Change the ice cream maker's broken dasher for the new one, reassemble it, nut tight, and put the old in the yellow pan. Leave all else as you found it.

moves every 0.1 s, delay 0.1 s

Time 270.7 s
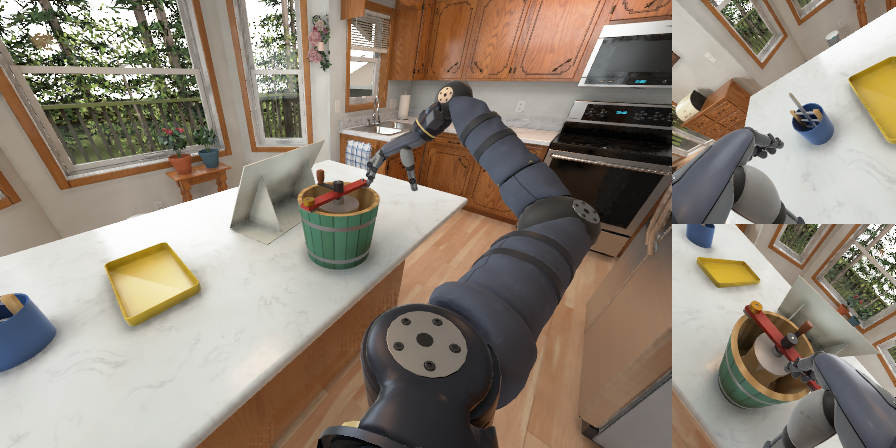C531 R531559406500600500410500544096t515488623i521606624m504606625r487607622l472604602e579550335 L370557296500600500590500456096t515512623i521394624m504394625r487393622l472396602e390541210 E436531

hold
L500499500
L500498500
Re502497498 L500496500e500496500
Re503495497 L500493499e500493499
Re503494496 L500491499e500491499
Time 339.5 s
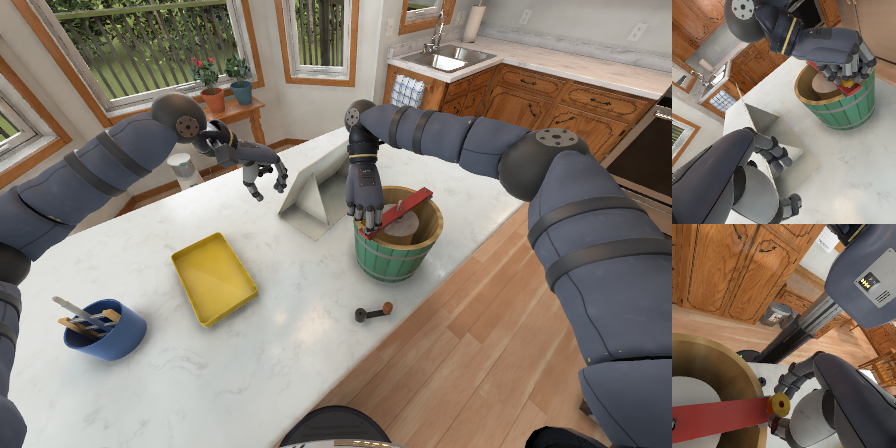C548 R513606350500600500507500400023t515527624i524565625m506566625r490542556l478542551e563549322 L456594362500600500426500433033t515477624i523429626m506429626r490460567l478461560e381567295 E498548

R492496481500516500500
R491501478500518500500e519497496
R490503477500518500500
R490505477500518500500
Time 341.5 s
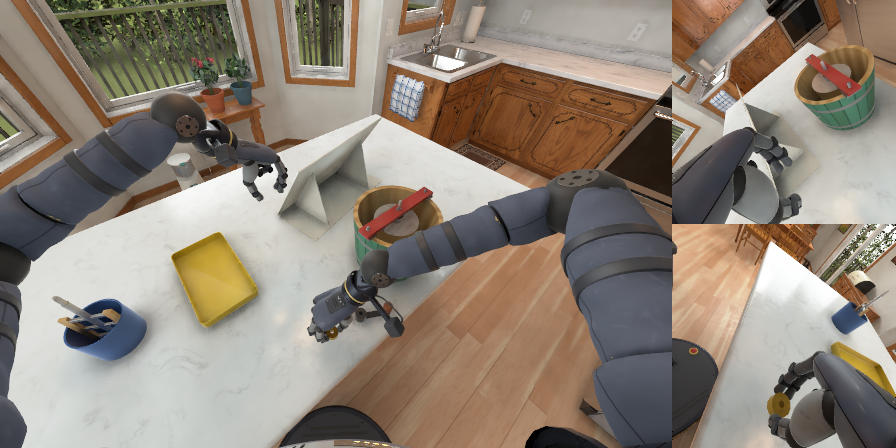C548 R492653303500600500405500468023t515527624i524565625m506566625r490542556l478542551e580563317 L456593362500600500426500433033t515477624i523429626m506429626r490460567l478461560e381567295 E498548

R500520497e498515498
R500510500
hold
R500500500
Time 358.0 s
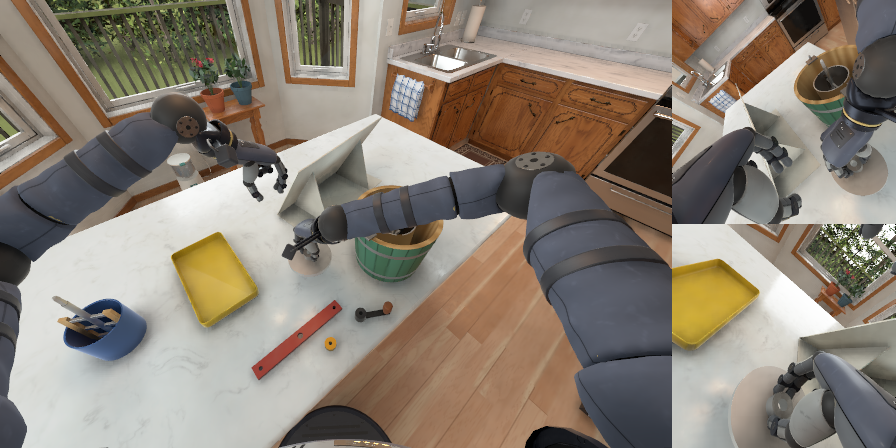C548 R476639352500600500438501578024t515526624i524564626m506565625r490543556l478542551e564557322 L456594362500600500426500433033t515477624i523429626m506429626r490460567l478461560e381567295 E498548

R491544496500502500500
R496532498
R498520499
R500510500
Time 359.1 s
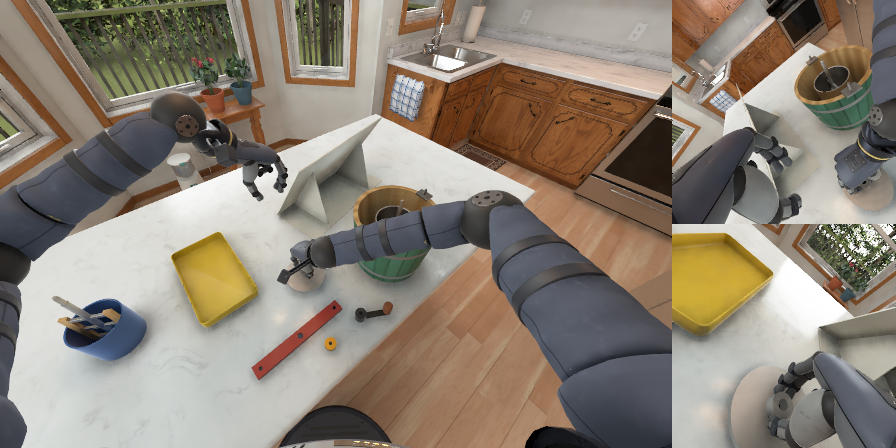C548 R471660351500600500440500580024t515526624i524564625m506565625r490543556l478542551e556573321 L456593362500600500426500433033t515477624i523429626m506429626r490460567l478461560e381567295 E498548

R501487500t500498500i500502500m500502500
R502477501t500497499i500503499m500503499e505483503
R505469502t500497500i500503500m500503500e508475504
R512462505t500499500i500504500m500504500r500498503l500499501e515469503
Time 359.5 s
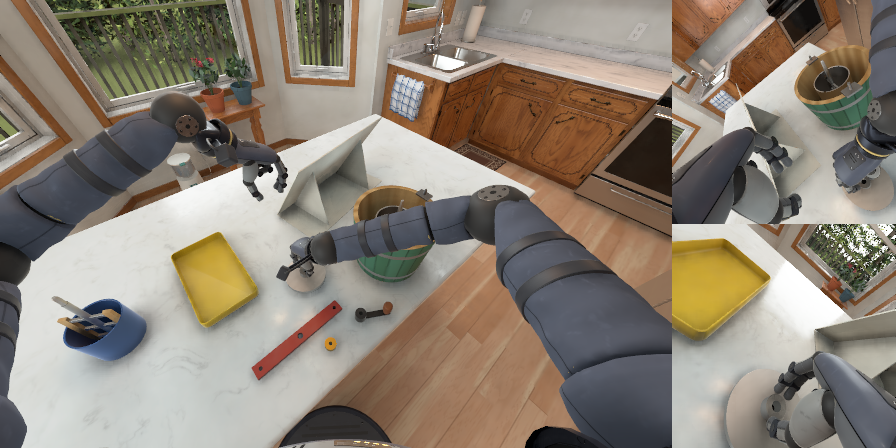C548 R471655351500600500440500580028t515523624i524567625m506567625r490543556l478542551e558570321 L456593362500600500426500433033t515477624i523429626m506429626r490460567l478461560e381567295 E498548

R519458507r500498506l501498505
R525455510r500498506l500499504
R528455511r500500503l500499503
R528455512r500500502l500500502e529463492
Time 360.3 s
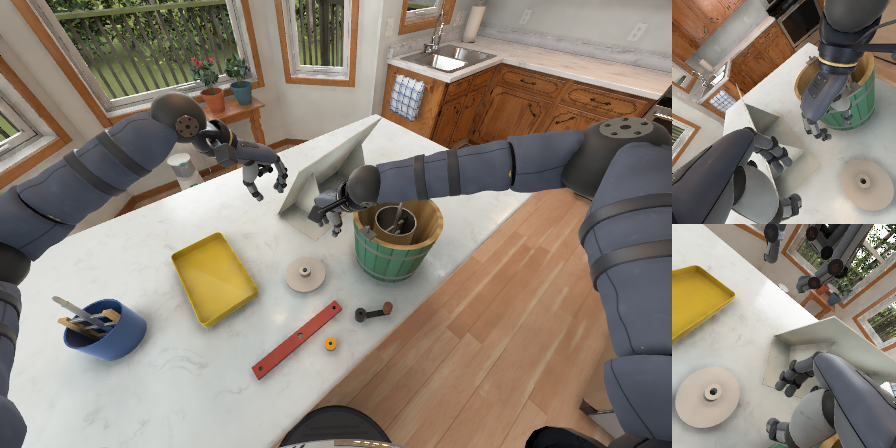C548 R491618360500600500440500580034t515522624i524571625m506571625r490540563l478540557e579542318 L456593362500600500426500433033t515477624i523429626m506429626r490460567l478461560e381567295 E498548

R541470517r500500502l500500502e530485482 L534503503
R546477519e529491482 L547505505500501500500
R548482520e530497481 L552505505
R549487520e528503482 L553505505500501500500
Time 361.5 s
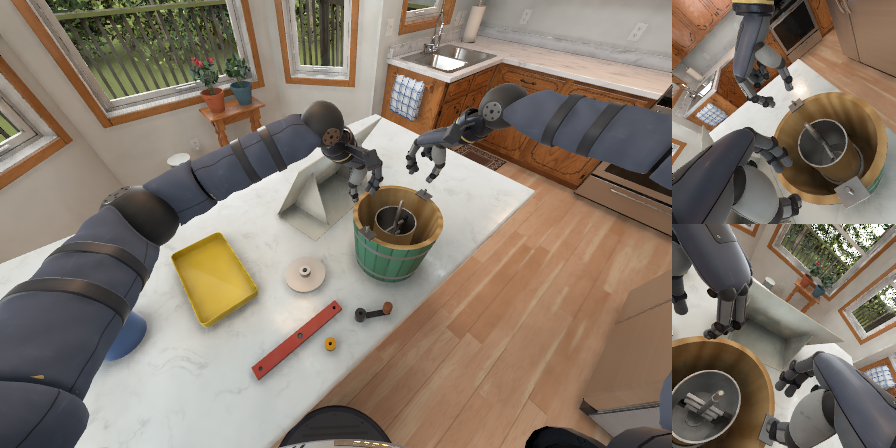C548 R551595384500600500440500580034t515522624i524571625m506571625r490540566l478539559e608540298 L513599367499600499424499435033t515477624i523429626m506429626r490460567l478461560e425568317 E498548

R548491520e500506501 L545504503501501500500
R547491519e497504504 L535503503e533490501
R544491518 L523502502e521487501
R533493514 L510501501e508493500
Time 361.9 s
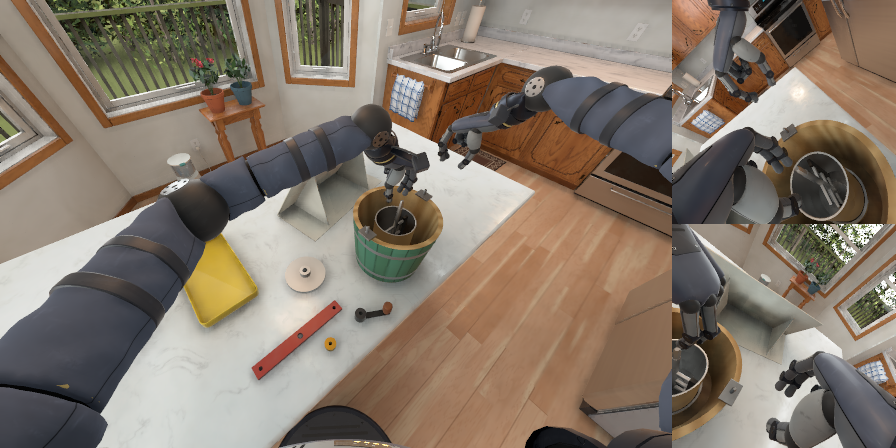C548 R572591393500600500440500580034t515522624i524571625m506571625r490540566l478539559e608543298 L532601369499600500423499437033t515477624i523429626m506429626r490460567l478461560e443565318 E498548

R521495509 L502500500500500499500e502498500
R509497504
hold
R500500500
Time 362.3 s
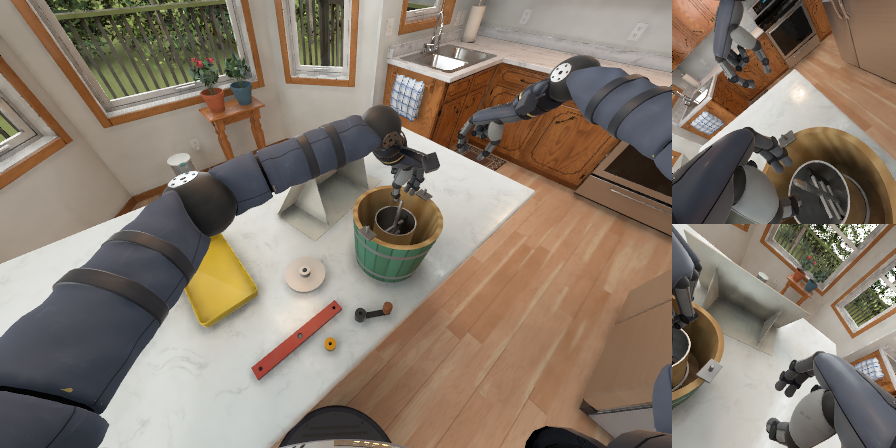C548 R583589397500600500440500580034t515522624i524571625m506571625r490540566l478539559e606543301 L535601369500600500423500437033t515477624i523429626m506429626r490460567l478461560e446563318 E498548

hold
L500502500t500495500i500506500m500505500
L501511501t500494500i500507500e501500500
L502521502i500507500m500506500e502499500
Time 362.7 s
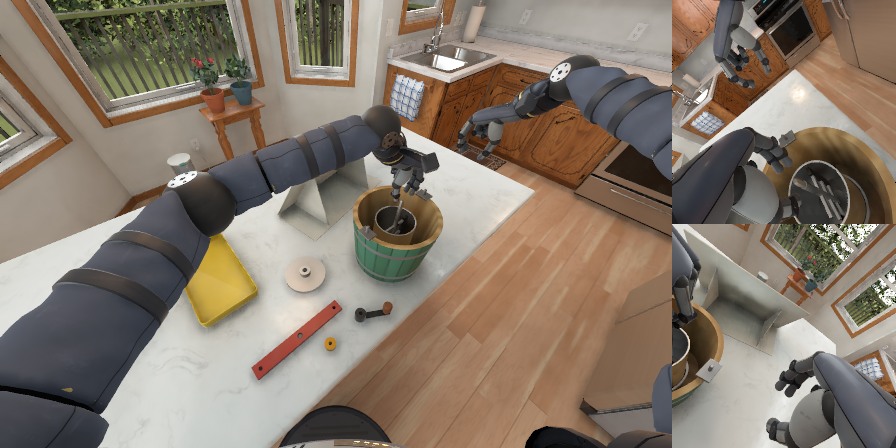C548 R583589397500600500440500580034t515522624i524571625m506571625r490540566l478539559e606543301 L535601369500600500423500437033t515477624i523429626m506429626r490460567l478461560e445563318 E498548

L502528501t500495500i500507500m500506500e501500500
L501530500t500496500i500507500m500506500e501503500
L500524500t500496500i500507500m500506500
L499516500t500496500i500507500m500506500
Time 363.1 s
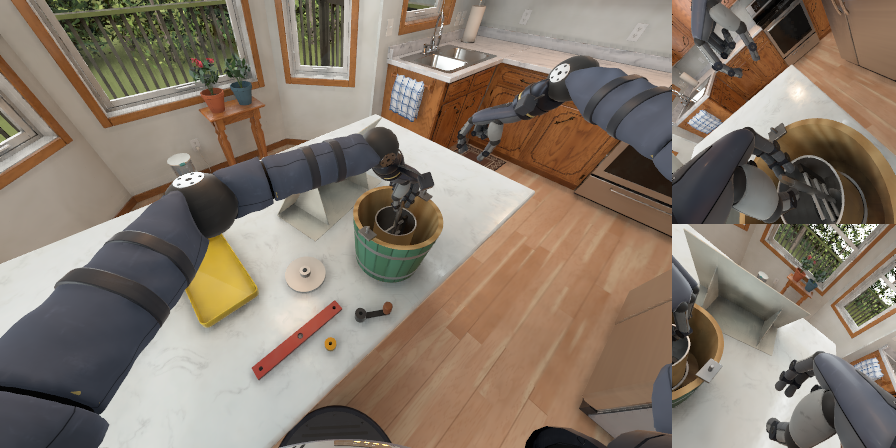C548 R583589397500600500440500580034t515522624i524571625m506571625r490540566l478539559e606543301 L536613370500600500423500437016t515470624i523439626m506438626r490460567l478461560e446564318 E498548

L499508499t500495500i500507500m500506500
Lt500495500i500507499m500506500
Lt500497500m500506500
L500500500t500495498m500502498r500500499l501500499
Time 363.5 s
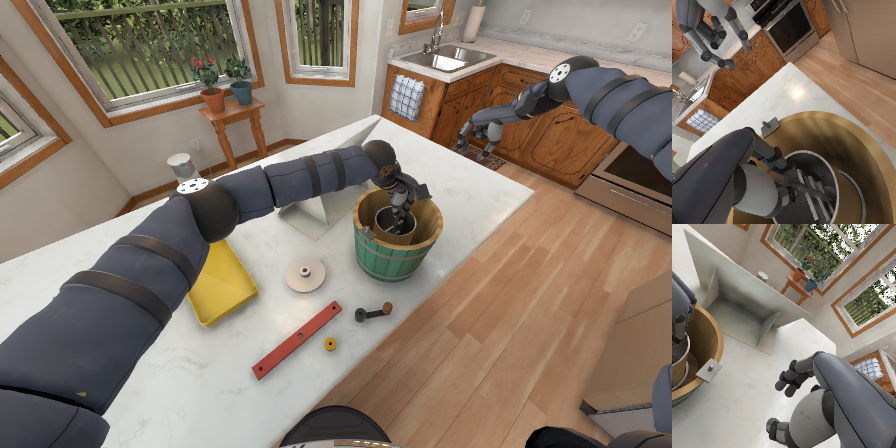C548 R583590397500600500440500580034t515522624i524571625m506571625r490540566l478539559e606543301 L536617370500600500423500437006t515466625i524446627m506444626r490460567l478461560e446566318 E498548

Lt501489496i499505498m500504497r500500497l501500497
Lt501484494i498506497m500506495
Lr500500497l501500497
Li498507497m499508496r500500497l501499497
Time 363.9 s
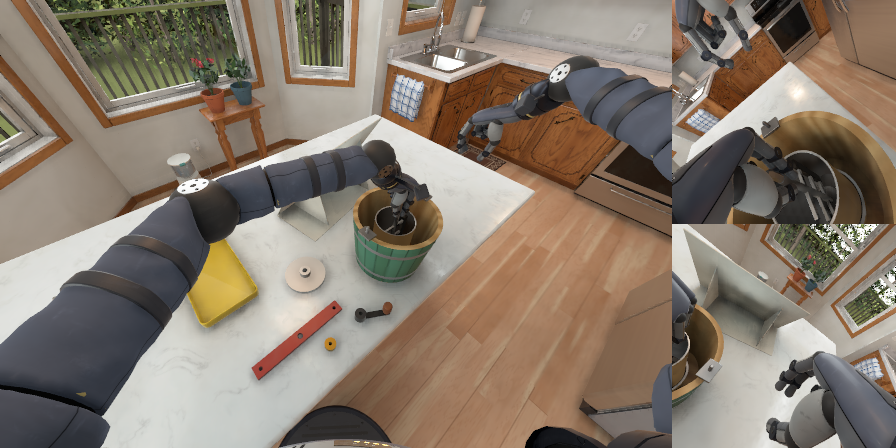C548 R583590397500600500440500580034t515522624i524571625m506571625r490540566l478539559e606543301 L536617370500600500423500437002t515464624i524449625m506445625r490460564l479461558e446566318 E498548

Lr500500497
Li498507498r500500497l500500498
Lr500500497l500500498
L500499500
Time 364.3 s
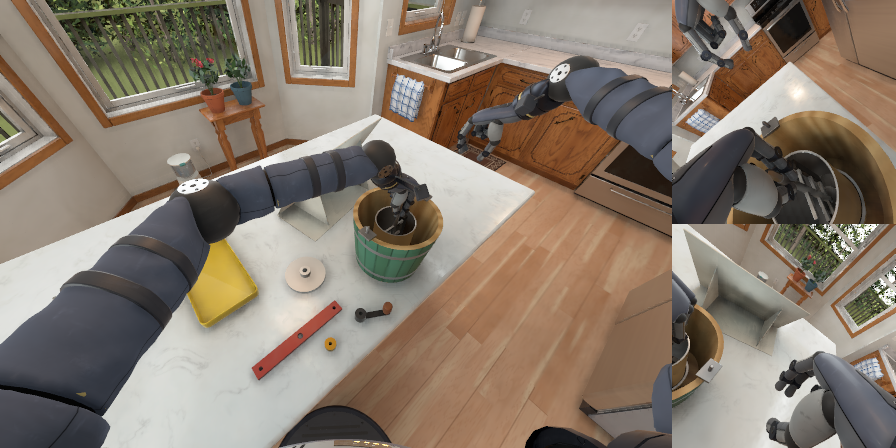C548 R583590397500600500440500580034t515522624i524571625m506571625r490540566l478539559e606543301 L536618370500600500423500437001t515463624i524450625m506445625r490460561l479460555e446566318 E498548

Lt502487496m500509496r500499497l500499498
L499498501
hold
Lt502486495i499505498r500499499l500499499
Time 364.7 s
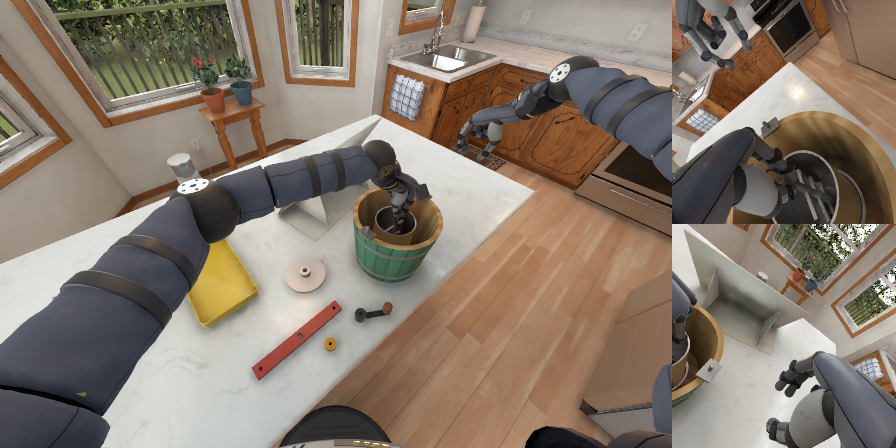C548 R583590397500600500440500580034t515522624i524571625m506571625r490540566l478539559e606543301 L536617370500600500423500437001t515464624i523450625m506445625r490459558l479460552e446566318 E498548

hold
hold
L500494500r499499499l500499499
L500487500
L500478500
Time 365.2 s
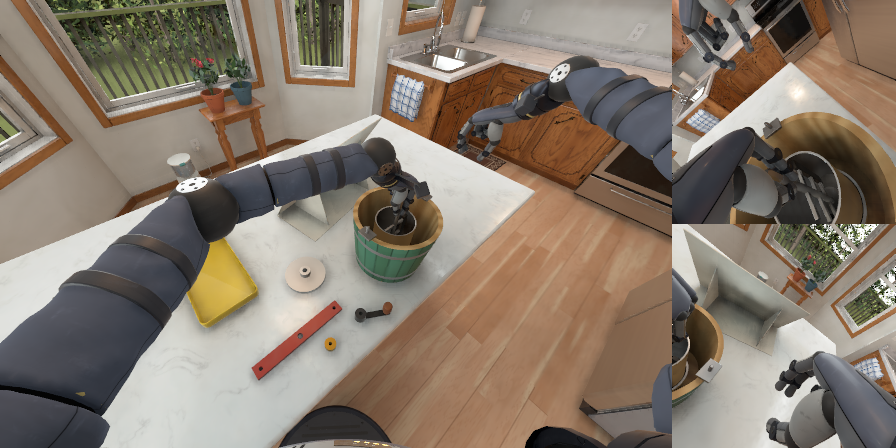C548 R583590397500600500440500580034t515522624i524571625m506571625r490540566l478539559e606543301 L536616370500600500423500437001t515463624i524450625m506445625r490458556l478458551e446565318 E498548

L500470499
L500460499
L500453499e500468502
L500449499e500460500
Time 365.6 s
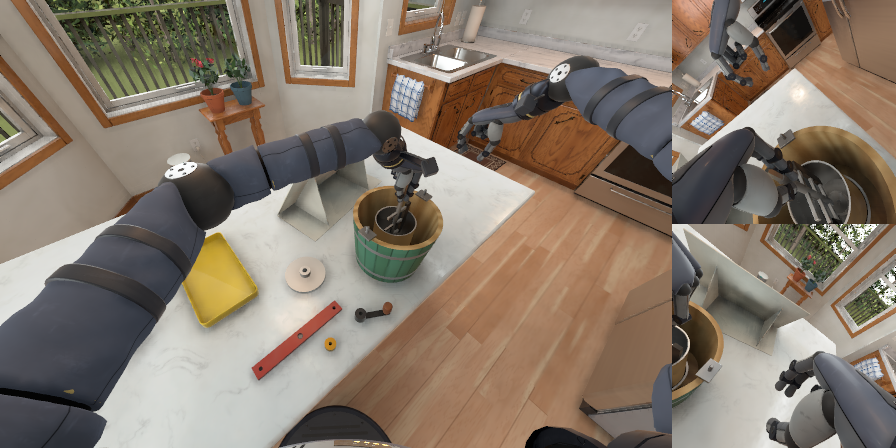C548 R583590397500600500440500580034t515522624i524571625m506571625r490540566l478539559e606543301 L536601370500600500423500436001t516463624i524450625m506445625r490458556l478458551e446559318 E498548

L499447500e504464499
L500446500e505465496
L498447500e503464494
L487452499e493470496
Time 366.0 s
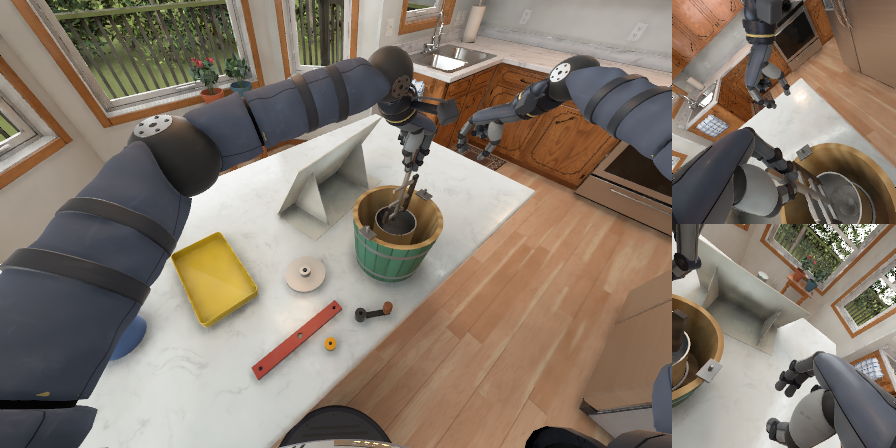C548 R583589397500600500440500580034t515522624i524571625m506571625r490540566l478539559e606544301 L536578370500600500423500437001t516463624i524450625m506445625r490458556l478458551e447543318 E498548

L473461498e480480498
L458471499e465488499
R498499500 L449480500e456493498
L446486499e454496496
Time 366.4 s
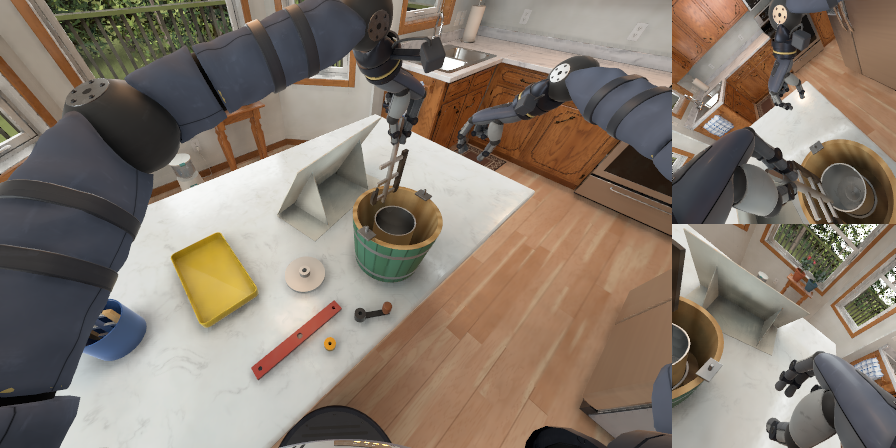C548 R583590397500600500440500580034t515522624i524571625m506571625r490540566l478539559e606543301 L523563370500600500423500436001t516463624i524450625m506445626r490458556l478458551e438534317 E498548

L447487498
L449487498
L449487499
L449488499
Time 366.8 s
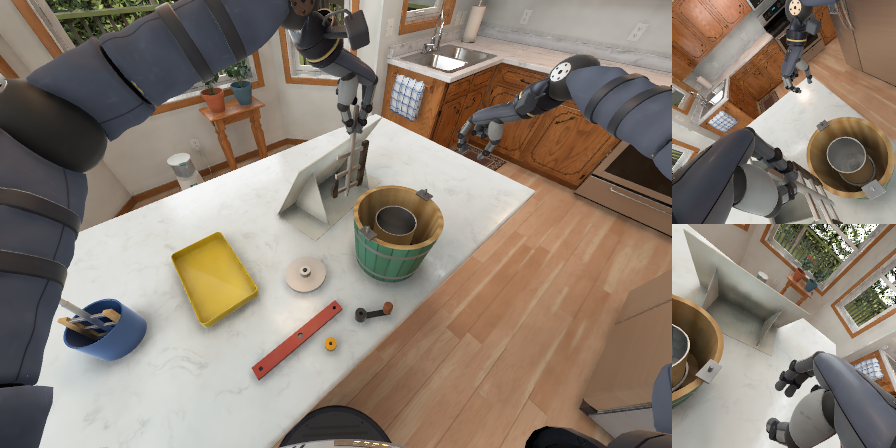C548 R583589397500600500440500580034t515522624i524571625m506571625r490540566l478539559e606543301 L500557369500600501423501436001t516463624i524450625m506445626r490458556l478458551e419533314 E498548

L447489499
L447490498
L447492498
L447498498
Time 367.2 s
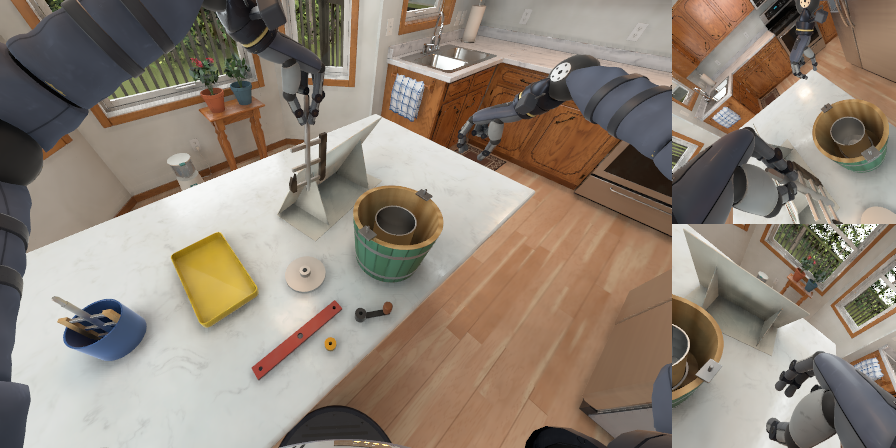C548 R583589397500600500440500580034t515522624i524571625m506571625r490540566l478539559e606543301 L480553368500600500423501436001t516463624i524450625m506445626r490458556l478458551e402535309 E498548

L447503499e468508482
L448509499e469509481
L449512498e470512479
L449515498e473513480
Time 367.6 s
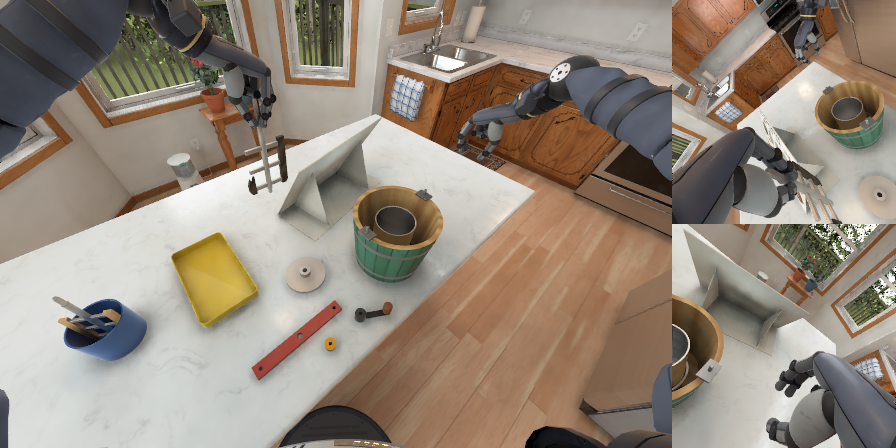C548 R583589397500600500440500580034t515522624i524571625m506571625r490540566l478539559e606543301 L458555368500600500423500437001t516463624i524450625m506445626r490458556l478458551e388539301 E498548

L449516499m499510495r500499500e475514479
L449516499e478512480
L449516499e480511480
L449515498
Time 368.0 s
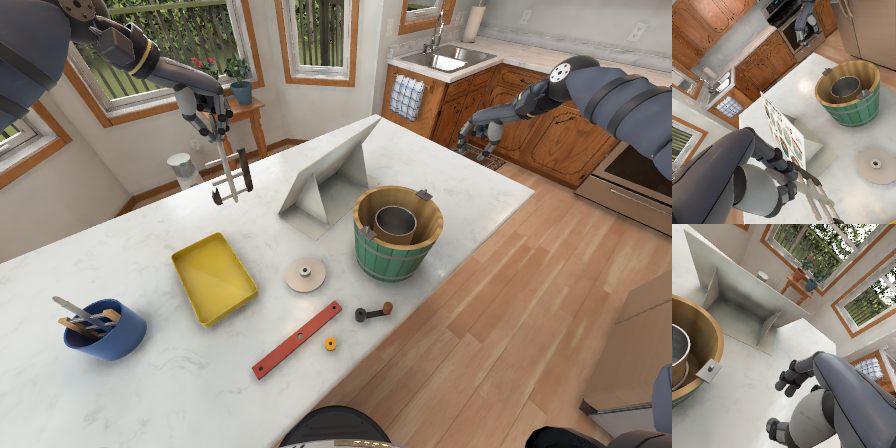C548 R583589397500600500440500580034t515522624i524571625m506571625r490540566l478539559e606543301 L433563367500600500423500437000t516463624i524450625m505445625r490457556l478458551e377544292 E498548

L449516498
L449516498
L450515499
L451515499
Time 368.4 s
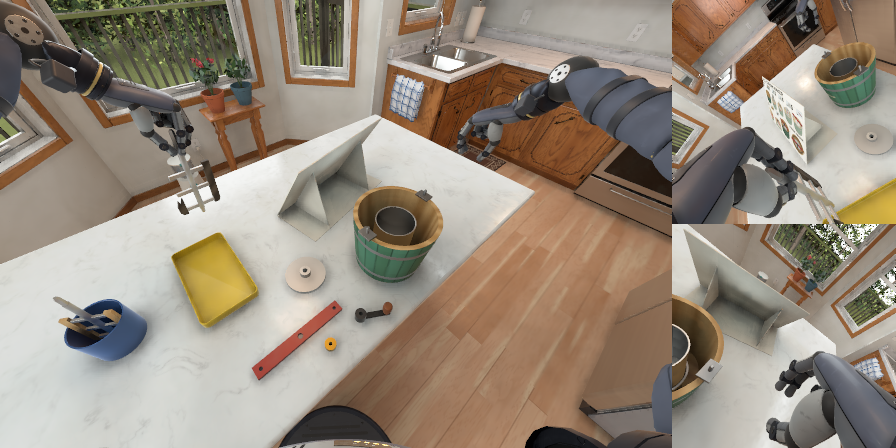C548 R583590397500600500440500580034t515522624i524571625m506571625r490540566l478539559e606544301 L413569367500600500423500437000t516463624i524450625m505445625r490457556l478458551e370549284 E498548

L455514499
Re500500499 L465511499e495501492
L477507499
L489502499
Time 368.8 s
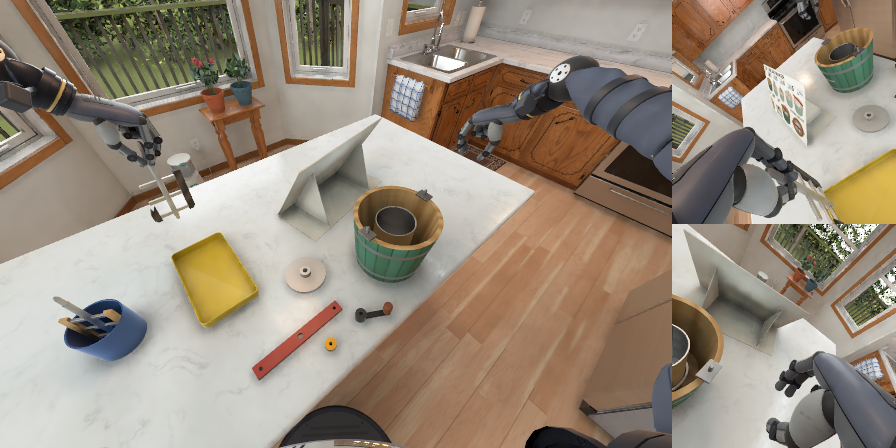C548 R583589397500600500440500580034t515522624i524571625m506571625r490540566l478539559e606543301 L393575366500600500423500437000t516463624i524450625m505445625r490457556l478458551e367551279 E498548

hold
L500500500
hold
L500499500t500487496
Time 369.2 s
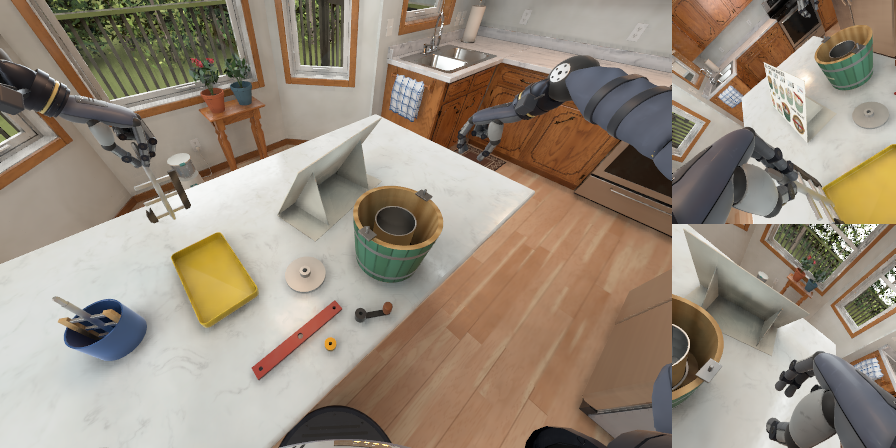C548 R583589397500600500440500580034t515522624i524571625m506571625r490540566l478539559e606543301 L391576366500600500423500437000t516463624i524450625m505445625r490457556l478458551e367551279 E498548

L500496499
L501492499
L501486500
L501480500
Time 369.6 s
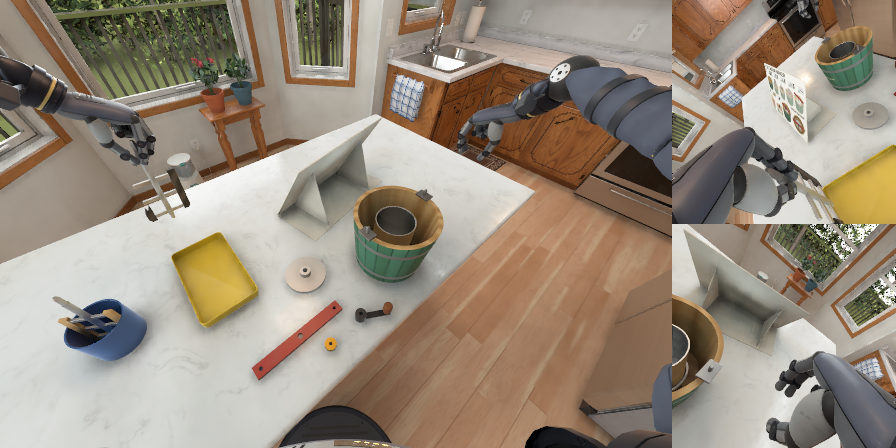C548 R583589397500600500440500580034t515522624i524571625m506571625r490540566l478539559e606543301 L391574366500600500423500437000t516463624i524450625m505445625r490457556l478458551e367551279 E498548

L500474500
L500472500
L500476500
L501483499
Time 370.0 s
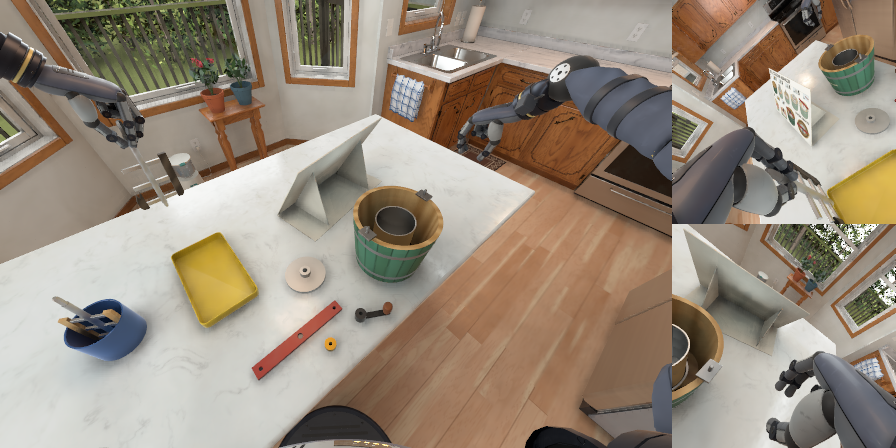C548 R583589397500600500440500580034t515522624i524571625m506571625r490540566l478539559e606543301 L391563366500600500423500437000t516463624i524450625m505445625r490457556l478458551e369547281 E498548

L500491499
hold
hold
hold
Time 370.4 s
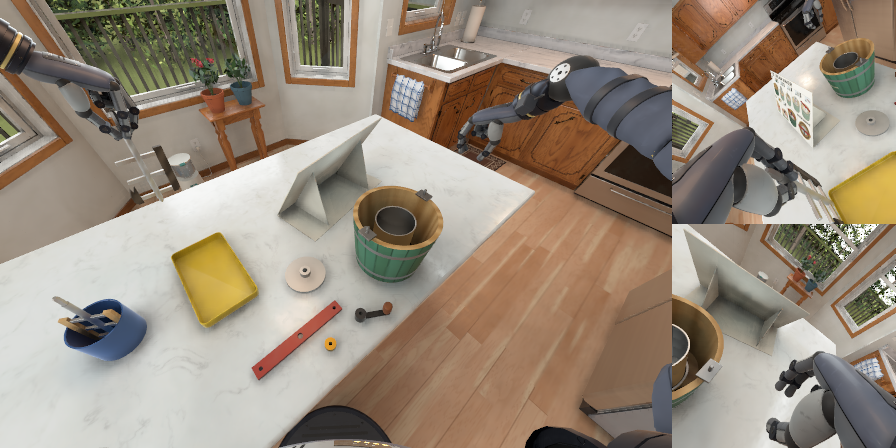C548 R583589397500600500440500580034t515522624i524571625m506571625r490540566l478539559e606543301 L391560366500600500423500436000t516463624i524450625m505445625r490457556l478458551e370545283 E498548

hold
hold
hold
hold
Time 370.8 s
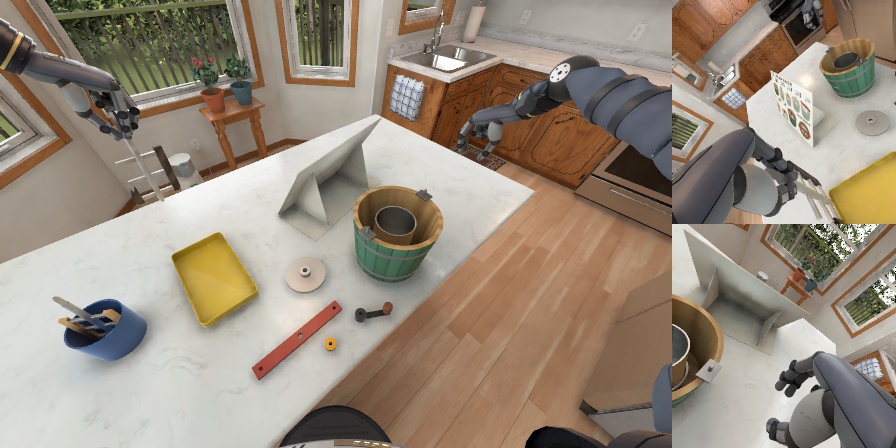C548 R583589397500600500440500580034t515522624i524571625m506571625r490540566l478539559e606543301 L391560366500600500423500437000t516463624i524450625m505445625r490457556l478458551e370545283 E498548

L500500499 B500500506
B500500520
B501500537
R496499500 L497500499t499487495m500510494 B501500547
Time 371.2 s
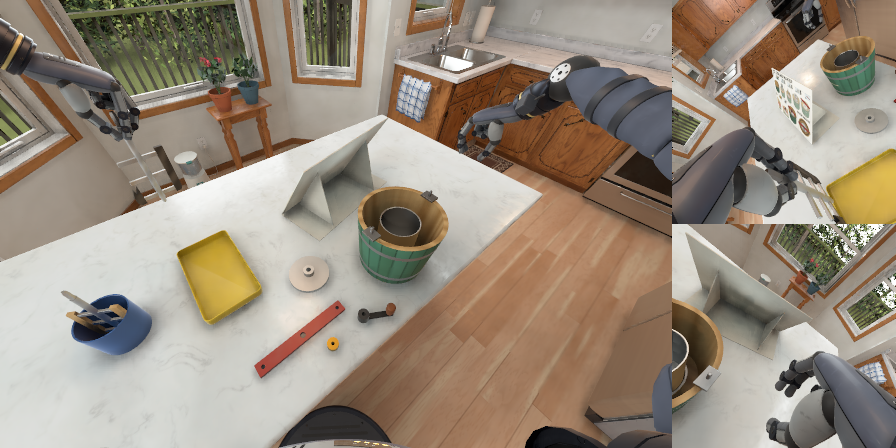C548 R583590397500600500440500580034t515522624i524571625m506571625r490540566l478539559e606543299 L391560366500600500423500437000t516463624i524450625m505445625r490457556l478458551e370545284 E498548

L495501499 B500500546
B500500533
L501499499 B501500514
R507500498 L507497500 B500500508
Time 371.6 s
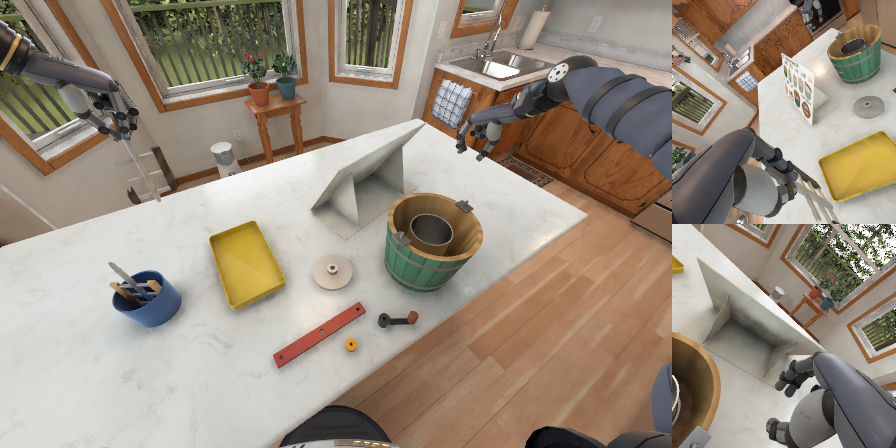C548 R583589397501600500440501580034t515522624i524571625m506571625r490540566l478539559e608543301 L391561366501600500423500436000t515463624i524450625m505445625r490457556l478458551e372546283 E498548

B498500517
R502501500 B497500531
R494498500 L495500498 B496500543
L491502497 B495500553
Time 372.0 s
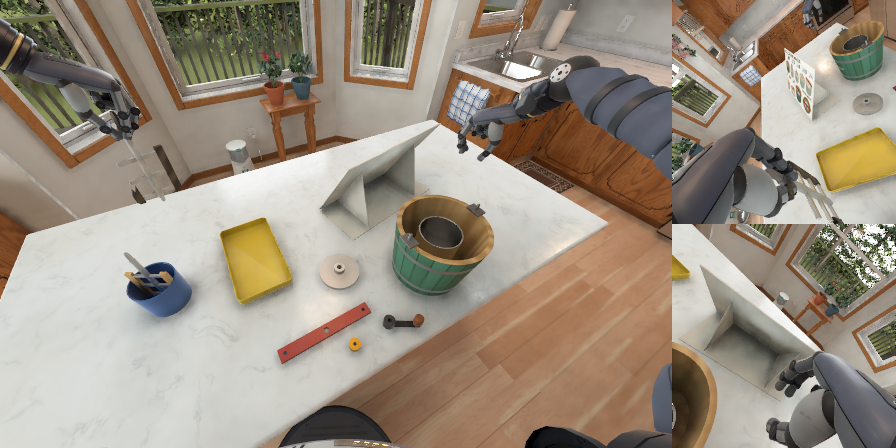C548 R583590397500600500440500580034t515522624i524571625m506571625r490540566l478539559e604543301 L391559366499600500423499437000t515463624i524450625m505445625r490457556l478458551e368545282 E498548

B494500561
R499499499 L499499498 B493500567
B493499572
B493499575
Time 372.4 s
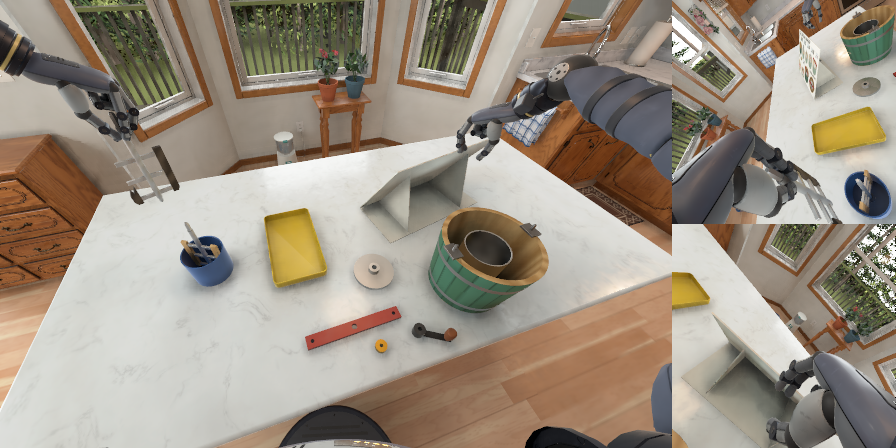C548 R583589397500600500440500580034t515522624i524571625m506571625r490540566l478539559e608543298 L391560366500600500423500437000t515463624i524450625m505445625r490457556l478458551e372546286 E498548

R500500499 L500499499 B493499576
B493499575
B493499572
B494499567
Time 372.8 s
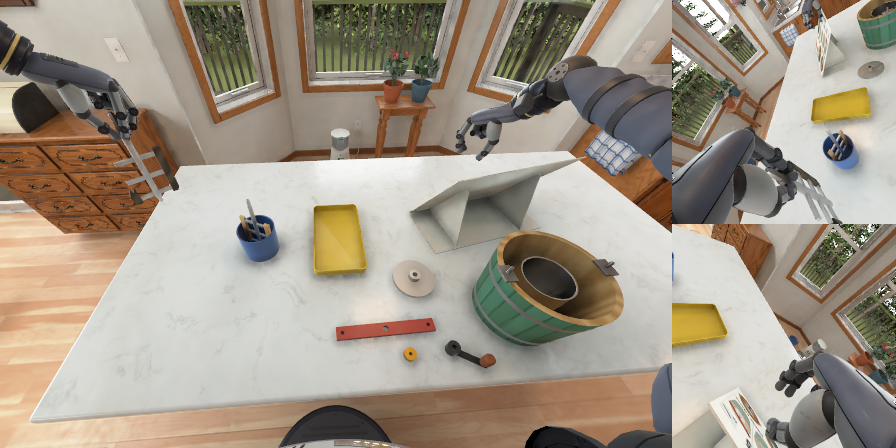C548 R583589397500600500440500580034t515522624i524571625m506571625r490540566l478539559e608543298 L391560366500600500423500437000t515463624i524450625m505445625r490457556l478458551e372545286 E498548

B495499560
R504500499 B495499552
L503499501 B496499542
R502500500 B498499530
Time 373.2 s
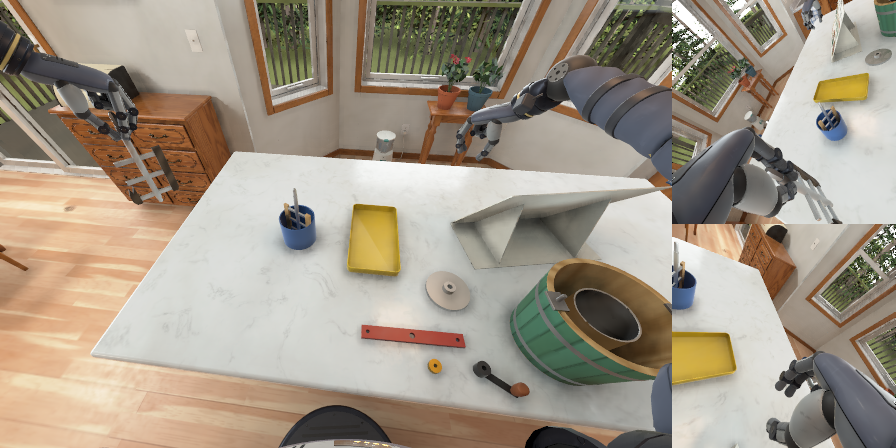C548 R583589397500600500440500580034t515522624i524571625m506571625r490540566l478539559e606543301 L391560366500600500423500437000t515463624i524450625m505445625r490457556l478458551e370546282 E498548

R502500500 L502500501 B499499518
R503501500
R503501499 L503499501
hold
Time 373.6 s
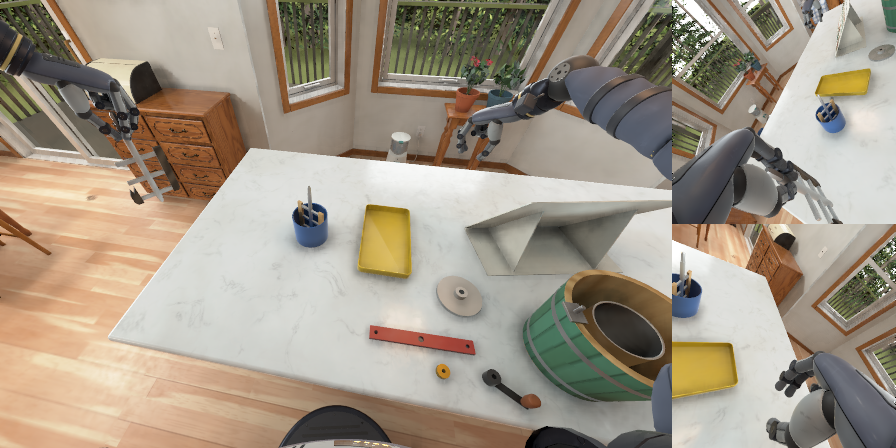C548 R583589397500600500440500580034t515522624i524571625m506571625r490540566l478539559e606543301 L391560366500600500423500436000t515463624i524450625m505445625r490457556l478458551e370546282 E498548

hold
hold
R482502498 B500500500
R465504497
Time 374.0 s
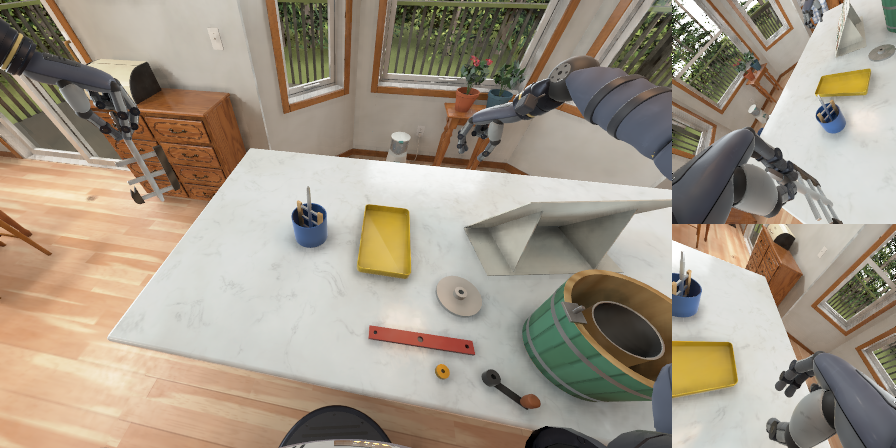C548 R583589397500600500440500580034t515522624i524571625m506571625r490540566l478539559e606543301 L391560366500600500423500437000t515463624i524450625m505445625r490457556l478458551e370545282 E498548

R455506497
R452507497e492495507 Lt499487496m501509496
R450508497e489494509
R449507497e487494510
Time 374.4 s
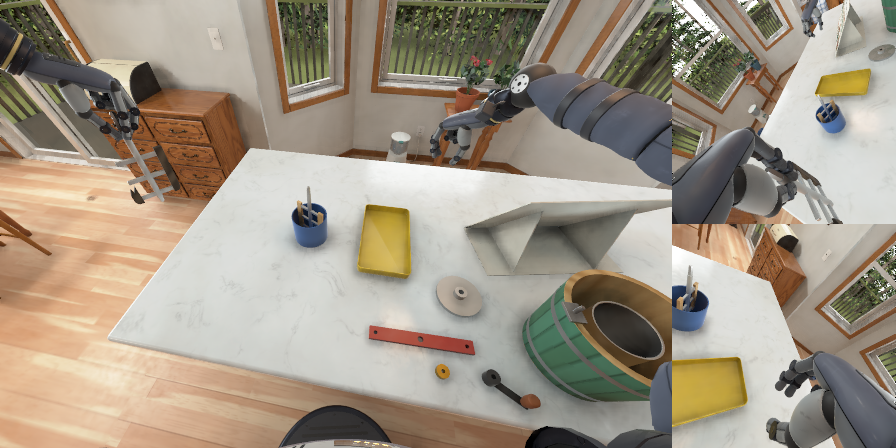C548 R563592396500600500440500580034t515522624i524571625m506571625r490540566l478539559e604542302 L391560366500600500423500437001t515463624i524450625m506445625r490457556l478458551e370545283 E498548

R449506497e485496511
R449507496e482496513
R449508496e479495514
R449507497e477493513
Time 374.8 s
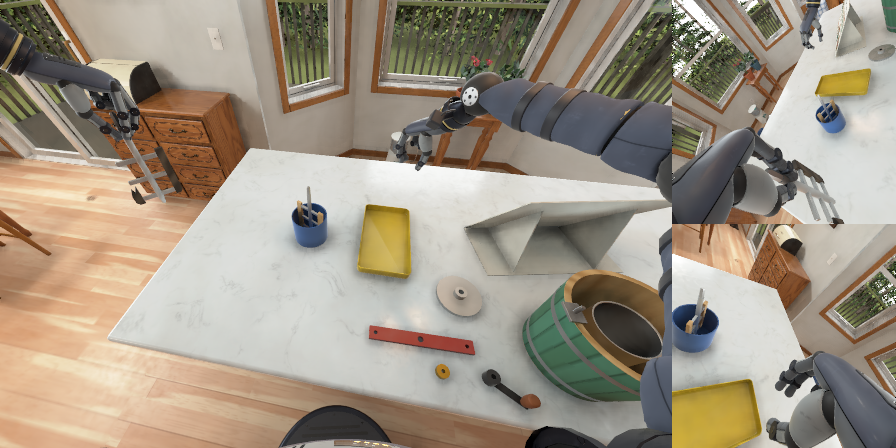C548 R544595395500600500440500580034t515522624i524571625m506571625r490540566l478539559e598540307 L391560366500600500423500437001t515463624i524450625m507444626r490457556l478458551e370545283 E498548

R450507497e475495514
R450507496500499500500e473497514
R450507496e470497514
R449506497e468498513
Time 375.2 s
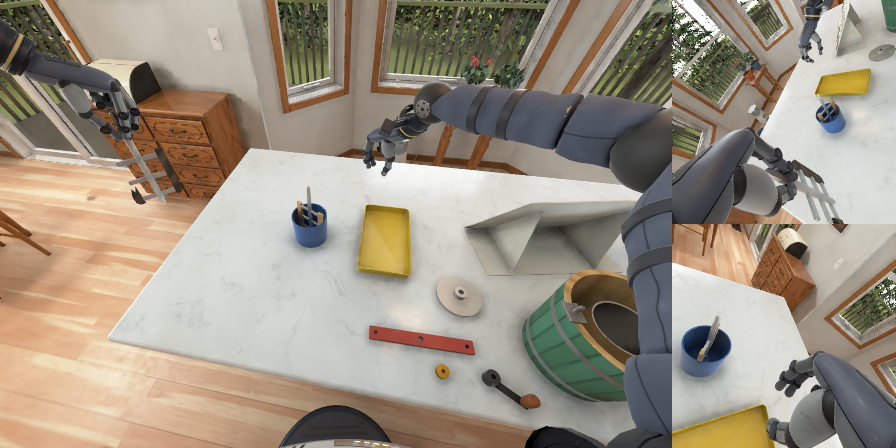C548 R519599393501600499439501579034t515522624i524571625m506571625r490540566l478539559e587538313 L391560366500600500423500437001t515463624i524450625m507444626r490457556l478458551e370545282 E498548

R450506497e466497512
R450508496
R450507497
R450507497
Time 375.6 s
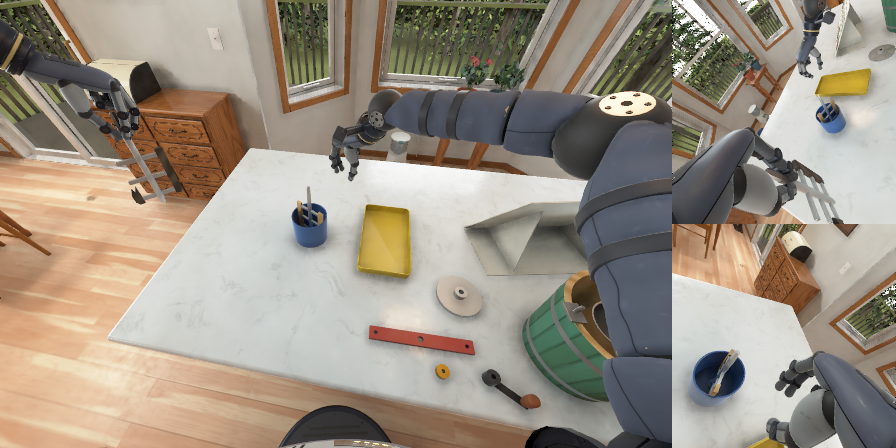C548 R497602392501600499439501579034t515522624i524571625m506571625r490540566l478539559e572537319 L391560366500600500423500437001t515463624i524450625m507444626r490457556l478458551e370545282 E498548

R452507497e461503506 Lt501486495
R456506497e463503504
R466504498e471504502
R478503498e480503501
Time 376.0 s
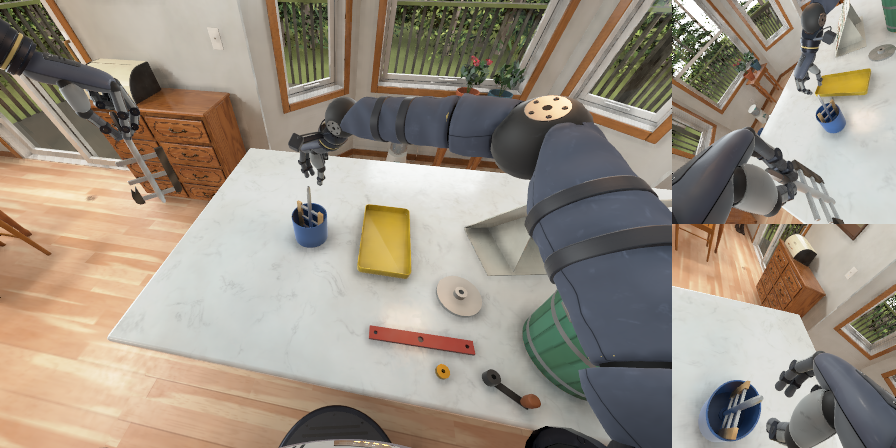C548 R479605391501600499439501579034t515522624i524571625m506571625r490540566l478539559e555539322 L391560366500600500423500437001t515463624i524450625m507444626r490457556l478458551e370545282 E498548

R490501499
hold
hold
R501500499
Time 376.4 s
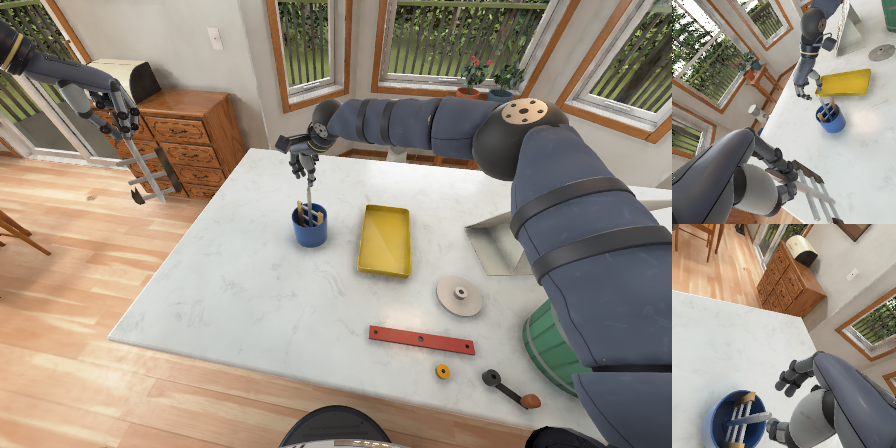C548 R473605390501600500439501579034t515522624i524571625m506571625r490540566l478539559e549540322 L391560366500600500423500437001t515463624i524450625m507444626r490457556l478458551e370545282 E498548

hold
R500501499t500504500i499496500m500496500
R503510497t500505500i499495500m500495500
R505521495t500505500i500495500m500495500
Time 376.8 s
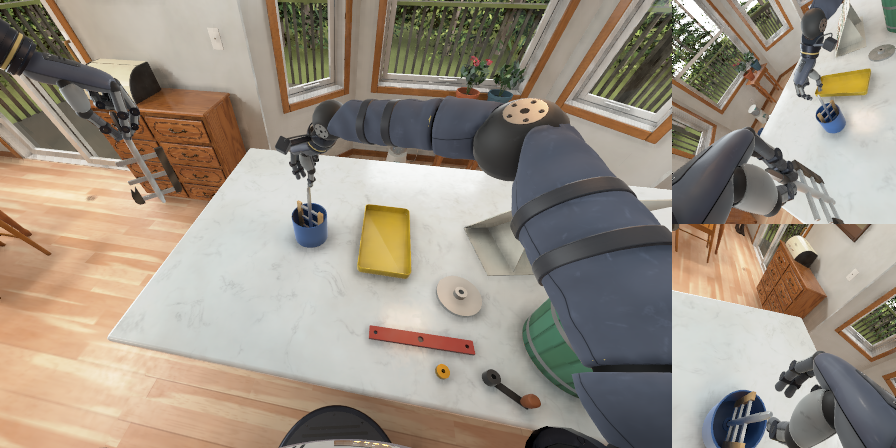C548 R473606390500600500439500579030t515524624i524569625m506569625r490540566l478539559e550540322 L391560366500600500423500437001t515463624i524450625m507444626r490457556l478458551e370545283 E498548

R504529496t500504500i500495500m500495500
R501531498500499501500t500504500i500495500m500495500
R500526500t500504500i500495500m500495500
R500518500501500500500t500504500i500495500m500495500 Lt502486495i498504498m499511494
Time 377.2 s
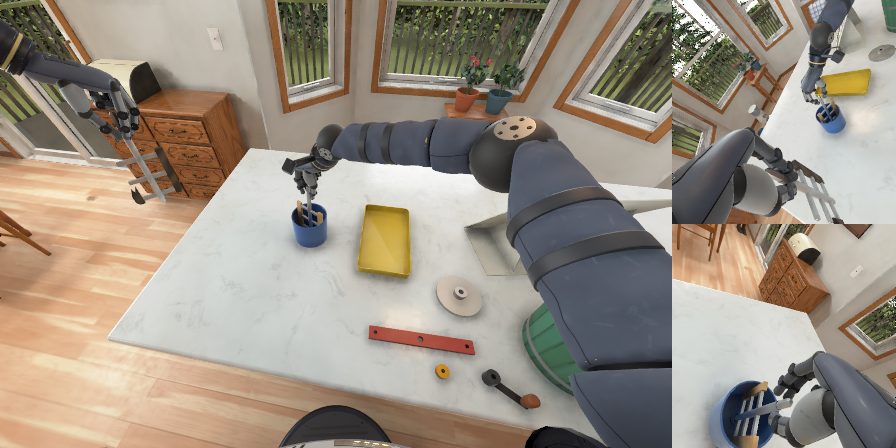C548 R474618389500600499439500579018t515530624i524562625m506563625r490540566l478539559e550546323 L391560366500600500423500437001t515463624i524450625m507444626r490457556l478458551e370545282 E498548

R500508499t500504500i500495500m500495500
Rt500504500i500495500m500495500
Rt500504500i500495500m500495500
Rt500504500i500494500m500495500
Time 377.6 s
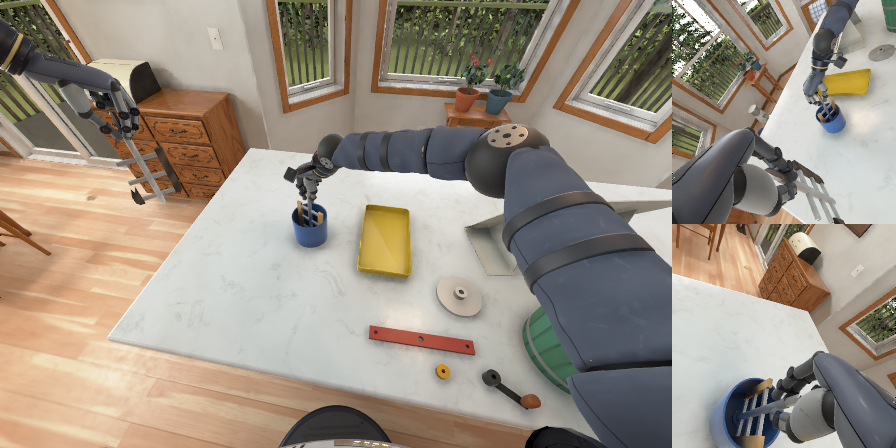C548 R474622389500600500439500579009t515534624i524557626m506557625r490540566l478539559e550548323 L391560366500600500423500437001t516463624i524450625m507444626r490457556l478458551e370545282 E498548

R500500500t500501500i500498500m500499500
Rt500506498i499497498m500498498r500500499
Rt501512496i498496498m500495497r500500497l501500498
Rt501515494i498494497m500493496
